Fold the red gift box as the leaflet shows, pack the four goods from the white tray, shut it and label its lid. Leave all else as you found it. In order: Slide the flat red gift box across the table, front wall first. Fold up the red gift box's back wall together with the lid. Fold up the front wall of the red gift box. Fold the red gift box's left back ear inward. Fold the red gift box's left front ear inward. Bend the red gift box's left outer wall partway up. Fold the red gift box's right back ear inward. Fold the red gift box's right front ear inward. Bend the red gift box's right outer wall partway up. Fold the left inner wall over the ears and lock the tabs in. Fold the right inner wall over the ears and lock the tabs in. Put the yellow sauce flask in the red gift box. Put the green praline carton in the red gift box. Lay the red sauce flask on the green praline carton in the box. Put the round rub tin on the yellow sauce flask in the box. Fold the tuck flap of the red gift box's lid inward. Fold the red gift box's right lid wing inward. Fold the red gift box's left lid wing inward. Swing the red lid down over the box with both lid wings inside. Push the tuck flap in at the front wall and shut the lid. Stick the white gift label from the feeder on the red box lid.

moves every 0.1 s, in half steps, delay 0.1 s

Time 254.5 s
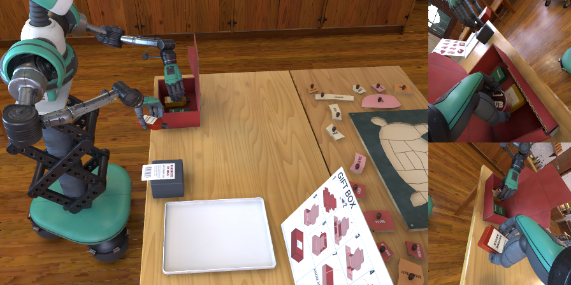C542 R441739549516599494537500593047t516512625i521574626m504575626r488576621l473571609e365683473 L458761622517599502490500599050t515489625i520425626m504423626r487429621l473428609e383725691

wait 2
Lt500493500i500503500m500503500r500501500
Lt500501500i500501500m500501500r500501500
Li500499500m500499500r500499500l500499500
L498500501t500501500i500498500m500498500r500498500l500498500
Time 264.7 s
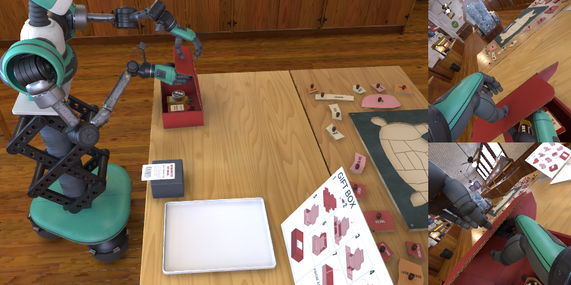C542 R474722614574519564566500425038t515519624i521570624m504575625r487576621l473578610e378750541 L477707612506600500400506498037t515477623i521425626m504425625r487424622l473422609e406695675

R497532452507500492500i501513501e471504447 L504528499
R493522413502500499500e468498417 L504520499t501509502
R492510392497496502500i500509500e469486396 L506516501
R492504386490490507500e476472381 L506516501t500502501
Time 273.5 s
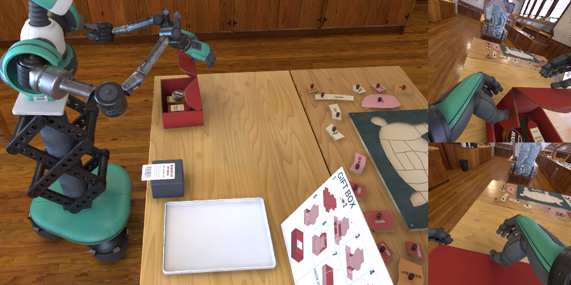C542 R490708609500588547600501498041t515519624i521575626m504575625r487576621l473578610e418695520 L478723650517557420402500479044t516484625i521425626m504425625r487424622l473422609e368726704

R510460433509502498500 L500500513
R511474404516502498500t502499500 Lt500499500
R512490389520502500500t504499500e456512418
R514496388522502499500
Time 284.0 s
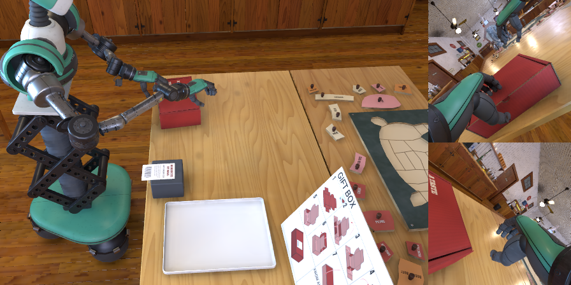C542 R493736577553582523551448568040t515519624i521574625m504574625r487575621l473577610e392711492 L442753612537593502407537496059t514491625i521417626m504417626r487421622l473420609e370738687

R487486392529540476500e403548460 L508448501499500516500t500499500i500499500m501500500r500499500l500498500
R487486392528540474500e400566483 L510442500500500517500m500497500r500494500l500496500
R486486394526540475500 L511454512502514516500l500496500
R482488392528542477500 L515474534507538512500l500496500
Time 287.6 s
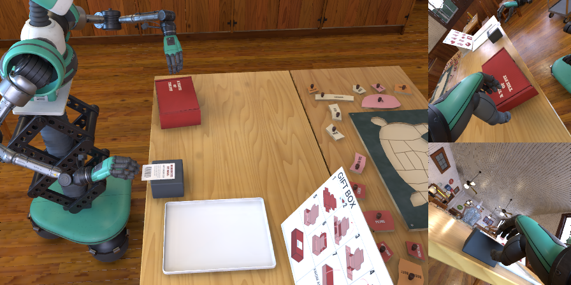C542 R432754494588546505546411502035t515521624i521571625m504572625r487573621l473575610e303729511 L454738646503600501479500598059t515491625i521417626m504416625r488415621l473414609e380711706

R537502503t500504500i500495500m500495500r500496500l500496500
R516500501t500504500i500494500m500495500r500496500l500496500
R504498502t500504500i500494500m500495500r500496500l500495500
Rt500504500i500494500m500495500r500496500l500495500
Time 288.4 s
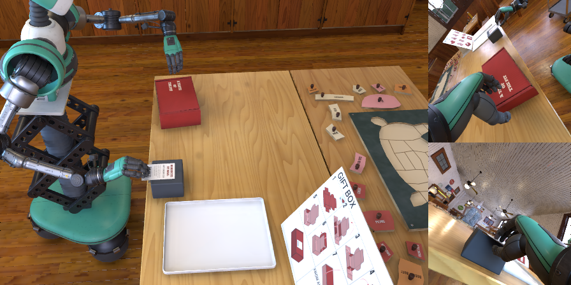C542 R441754495588546506546411503012t515531624i521558626m504559625r487562621l472563610e310732508 L454738646503600501479500598059t515491625i521417626m504416625r488415621l473414609e380711706

Rt500504500m500495500r500495500l500494500
Rt500505500m500500499r500495500l500494500
Rt500505500r500495500
Rt500505500r500495500
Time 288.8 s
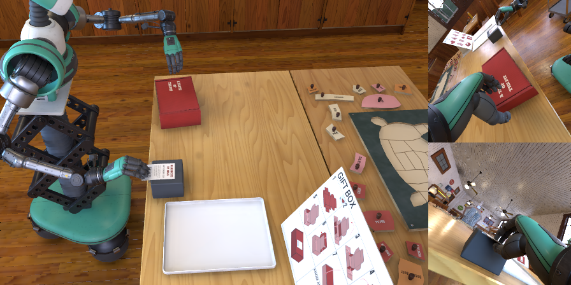C542 R441754495588546506546411503005t515536624i521557625m504557626r487556621l472556610e310732508 L454738646503600501479500598059t515491625i521417626m504416625r488415621l473414609e380711706

Rt500505500i500501500r501500500
Rt500506498i500497499m500498500r501498499l500501500
Rt500507497
Rt500507497i499495499m500496499l500499500
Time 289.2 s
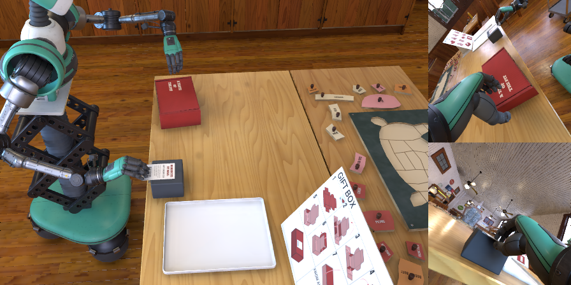C542 R441754495588546506546411503001t516541624i521557625m504557625r487555622l472554610e310732508 L454738646503600501479500598059t515491625i521417626m504416625r488415621l473414609e380711706

Ri499495499
Rt500507498
Rt501508497i500495498m501496498
Rt501510497i500494498m501495498e499504506
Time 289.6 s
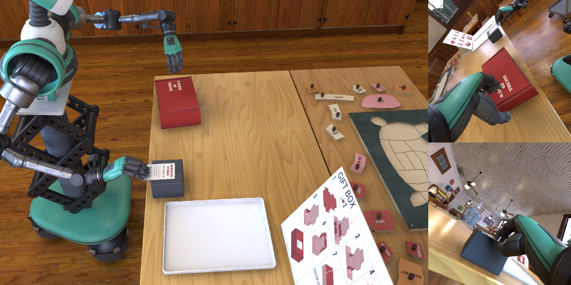C542 R441754495589546506546411503000t515542624i521556625m504557625r487554622l472553610e310732508 L454738646503600501479500598059t515491625i521417626m504416625r488415621l473414609e380711706

Re500512517
Rt501511496i500493498r500497499e502520526
Rt501512495i499492497m500494497e504522532
Rt501513495i499491497e505524534
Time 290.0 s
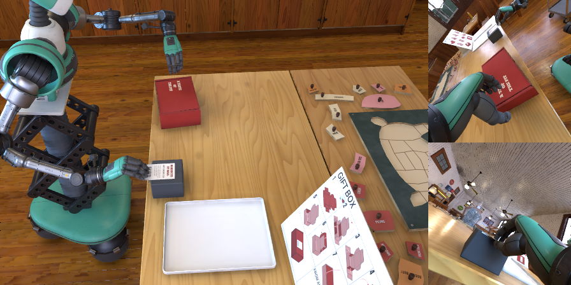C542 R441754495589546506546411503000t516543624i521556625m504557625r487554622l472553610e310735511 L454738646503600501479500598059t515491625i521417626m504416625r488415621l473414609e380711706

Rt501514494m500493497r501496498e507522532 Lt500499500i500501500m500502500r500502500l500501500
R499486498e499508518 Lt500493500i500507500m500507500r500507500l500507500
R496466498t502516494i500490496e489490498 Lt500489500i500511500m500511500r500512500l499511500
R492448499e481478484 Lt500497500i500501500m500501500r500506500l499506500
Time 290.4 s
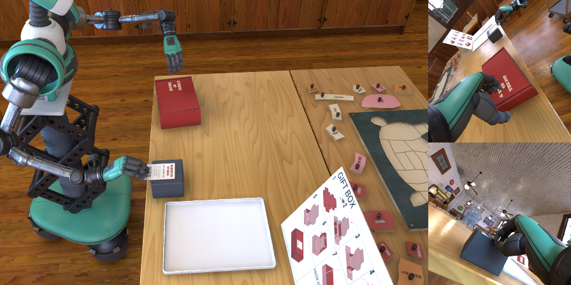C542 R441753495589546506546411503000t515543623i521555625m504555625r487554622l472553610e311739517 L454738646503600501479500598055t515489625i521419626m504419626r488418621l473417609e380711706

R487436500t502516493i499489495m500494497e476472481 Lt501486498i500506499m500504499r500505500l500504500
R487428500t502516493i498488495m500493497e475468476 Lt500498500i500503500m500503500
R488426501t502518492i499487495e476466475 Lt500499500i500502500m500501500
R501440524t502519491i499486494m501492496e487476482 Lt500487497i500508499m500505499
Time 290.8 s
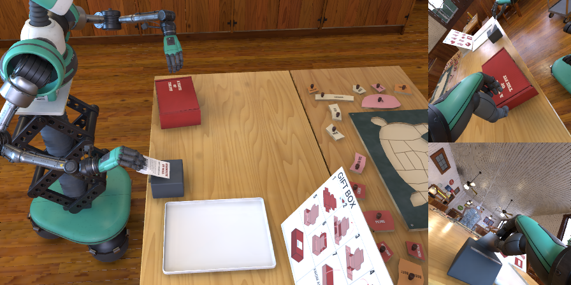C542 R439740494588547506547412503000t516545623i521555625m504555625r488551620l472553610e306733513 L454738646503600501479500598035t516477624i521427625m504426625r488426621l473424609e380711706

R518458554500498500500e500494490 Lt500498500i500502500m500501500
R530474577t503521490i499485493m501491496 Lt499503500i500499500m500501500
R537482590500498500500 L502502499t499508501
R539486593499496498500t503522489i500483493 L513502488500498500500
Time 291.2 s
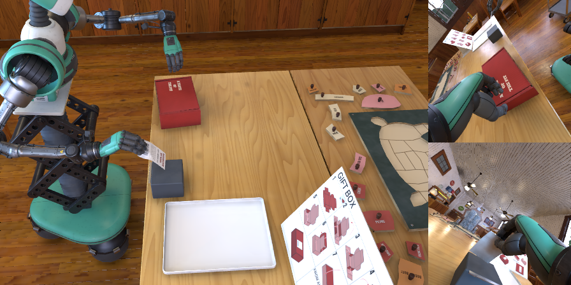C542 R442731504588547507547412503000t515545623i520555625m504555625r488551620l472553610e306731510 L454738646503600501479500598031t515475624i521430625m504428625r488427621l473425609e380711706

R538488594t503523488m500491495 L528508474500496500500
R538490594500496500500t502524487i498483492r500499500 L538510464500496500500
R537492597t502525487m501490494 L541510462502494499500
R535496596t502526486i495483492m501489494 L541510462502494499500
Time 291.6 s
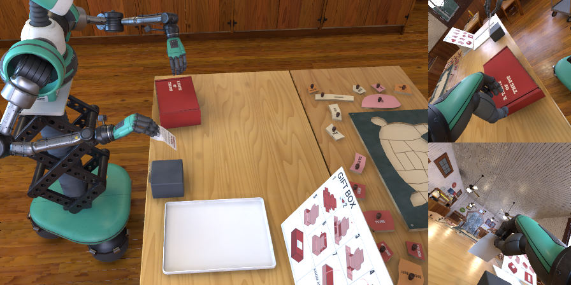C542 R450728524588547508546412504000t517545623i525554625m503555625r488550620l472553610e314736509 L459740641503600501477500597036t515479624i521428625m504428625r488427621l473425609e384712702

R531496599500496500500t502528485r500499500 L539512466500494500500
R529496598 L528506477499496498500
R524498599500496500500t503529484i496481490m501488493r500499500 L510504490
R518500601500496500500e545532541
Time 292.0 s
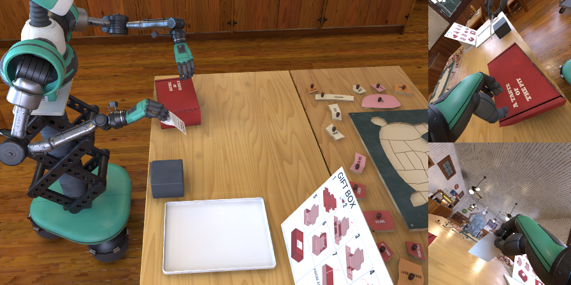C542 R458728545588547510547412505000t516545623i524554625m503555625r488549620l472553610e325744513 L467742634503600501474500596036t515479624i521428625m504428625r488427621l473425609e390712694

R514500602500496500500
R508500601500496500500t506528485r500498499
R502500603500496500500e527522560
R497502602500496500500e528516544
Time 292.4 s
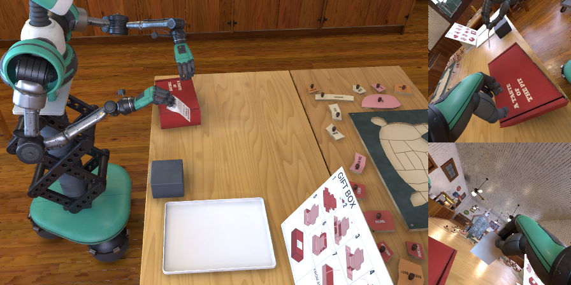C542 R461728569587547512546412506000t514546623i518555625m502554624r488548620l472553610e335752528 L467742634504600501473500596036t515479624i521428625m504428625r488427621l473425609e390712694

R491504602500496500500t505527485i502478490e535512526
R488506601500496500500e541508512
R486504598500496500500e549506506
R485506594500496500500e556504501
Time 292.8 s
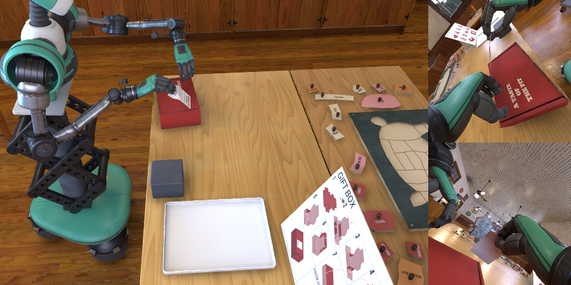C542 R460728588587547514546412507000t516546623i520555625m502554624r488547619l472553610e341754532 L467742634504600501473500596036t515479624i521428625m504428625r488427621l473425609e390712694

R485508586e555504507
R489504558500496500500e533502510
R494502525t502527486i499478489e510500507
R498500504 L499498498
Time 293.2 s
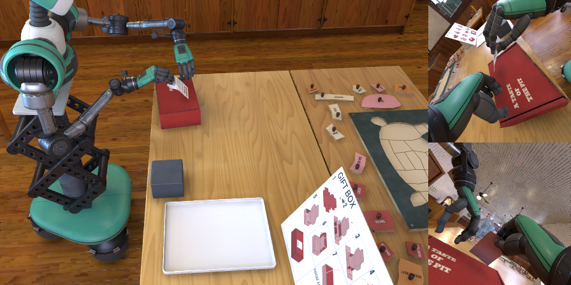C542 R457729606587547515546412508000t516546623i520555625m502554624r488547619l472553610e351755534 L467742634504600501473500596036t515479624i521428625m504428625r488427621l473425609e390712694

hold
hold
hold
R499526498500498500500 L505508466
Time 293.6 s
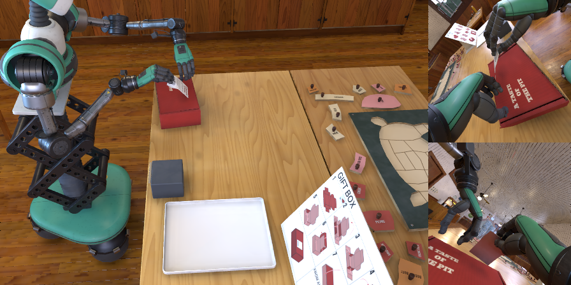C542 R457729606587547516546412509000t516546623i521555625m502554624r488547619l472553610e351755534 L467742634504600501473500596036t515479624i521428625m504428625r488427621l473425609e390712694

R499548498500496500500 L509514438
R498550497 L507512450
R496536498 L503504480
R487528500
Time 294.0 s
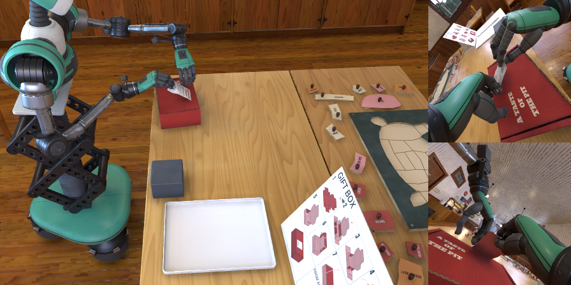C542 R457737606587547518546412510000t516546623i521555625m502554624r488547619l472553610e348754532 L468744626503600501474500596036t515479624i521428625m504428625r488427621l473425609e393713690

R483524500 L499500496
R485518496 L506504468
R490514497 L511508434
R492514499 L513510418
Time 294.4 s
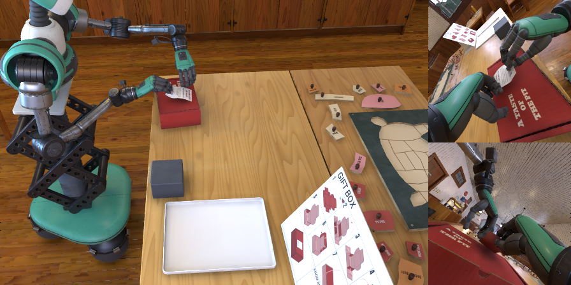C542 R454742606587547517546412510000t516546623i521555625m502553624r488547619l472553610e346754530 L469745623503600501473500596035t515479624i521429625m504428625r488427621l473425609e394713688

R493512500t501526486i499477488m502490496 L512510419i501495501
R496508501 L505514446e516496468
R498502504t501528485m502494498 L502516479i501494501
L503518498i500493501
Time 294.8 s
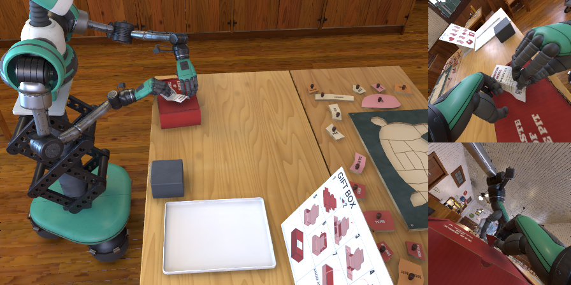C542 R453745605587547517546412509000t517544624i519556625m504551623r488547619l472553610e344754529 L471748608503600501474500596035t515479624i521430625m504428625r488427621l473425609e399713678

L500520500i500495500
hold
Li500495501
L500514500i500496501
